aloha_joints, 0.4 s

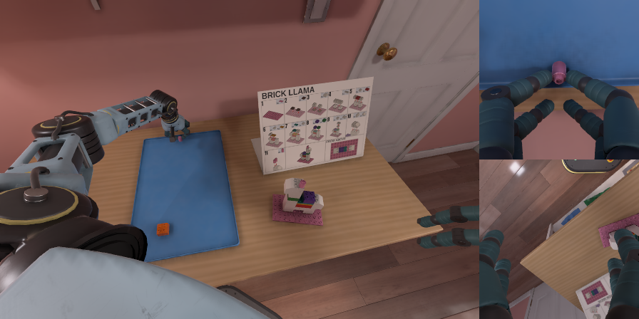R joints 99 70 -79 129 105 -103 -29, 358 -238 320, 0 0 -100, 0 100 0, 112, tips 19 -66 131, 19 66 131, -19 66 131, -19 -66 131. L joints 51 61 -67 58 -112 54 127, 543 560 33, 28 20 -94, -58 81 0, 13, tips 19 14 131, 19 -15 130, -19 -13 129, -19 13 129. Torso joints 731. Base. Camera 119 37 644, 54 30 -79, 48 -88 0
[0.886, 1.057, -1.165, 1.005, -1.956, 0.936, 2.208, 0.12, 0.019, 0.014, 0.131, 0.019, -0.015, 0.130, -0.019, -0.013, 0.129, -0.019, 0.013, 0.129, 1.735, 1.215, -1.378, 2.245, 1.837, -1.803, -0.504, 1.00, 0.019, -0.066, 0.131, 0.019, 0.066, 0.131, -0.019, 0.066, 0.131, -0.019, -0.066, 0.131, 0.731, 0.000, 0.000, 0.000]

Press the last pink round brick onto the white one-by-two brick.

[0.885, 1.056, -1.165, 1.004, -1.957, 0.934, 2.209, 0.08, 0.019, 0.009, 0.129, 0.019, -0.007, 0.128, -0.019, -0.006, 0.128, -0.019, 0.006, 0.128, 1.735, 1.214, -1.378, 2.245, 1.837, -1.803, -0.504, 1.00, 0.019, -0.066, 0.131, 0.019, 0.066, 0.131, -0.019, 0.066, 0.131, -0.019, -0.066, 0.131, 0.731, 0.000, 0.000, 0.000]
